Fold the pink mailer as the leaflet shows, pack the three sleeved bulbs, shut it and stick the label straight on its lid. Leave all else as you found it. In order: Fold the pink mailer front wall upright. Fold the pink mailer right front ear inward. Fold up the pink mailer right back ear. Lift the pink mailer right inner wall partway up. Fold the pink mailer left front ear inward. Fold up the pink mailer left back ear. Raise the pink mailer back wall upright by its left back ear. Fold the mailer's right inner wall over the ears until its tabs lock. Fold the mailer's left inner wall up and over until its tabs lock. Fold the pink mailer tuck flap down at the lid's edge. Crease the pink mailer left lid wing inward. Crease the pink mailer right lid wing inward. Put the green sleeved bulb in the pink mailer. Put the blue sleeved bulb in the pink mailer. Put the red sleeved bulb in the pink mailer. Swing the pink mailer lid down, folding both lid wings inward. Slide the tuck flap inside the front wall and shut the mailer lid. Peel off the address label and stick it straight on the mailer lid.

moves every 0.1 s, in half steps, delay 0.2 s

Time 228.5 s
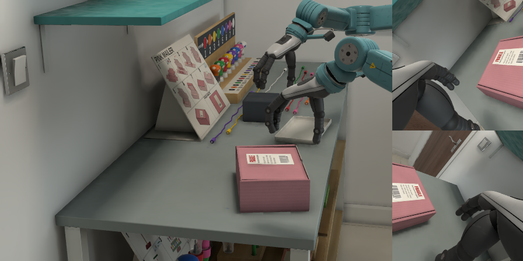C518 R550611688488599493413486452080t515499625i521595625m504595625e623580758 L548611583488599508585514449080t515501624i521406625m504406626e625587519

hold
hold
hold
hold
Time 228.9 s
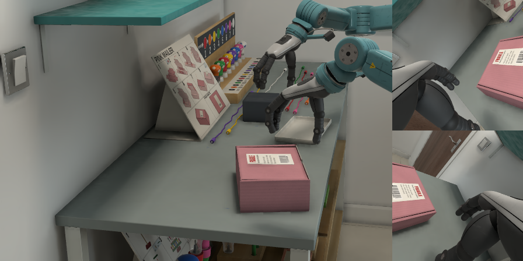C518 R550611688488599493413486452080t515499625i521595625m504595625e623580758 L548611583488599508585514449080t515501624i521406625m504406626e625587519

hold
hold
hold
hold
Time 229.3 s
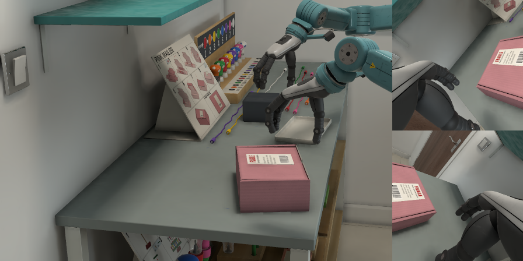C518 R550611688488599493413486452080t515499625i521595625m504595625e623580758 L548611583488599508585514449080t515501624i521406625m504406626e625587519

done
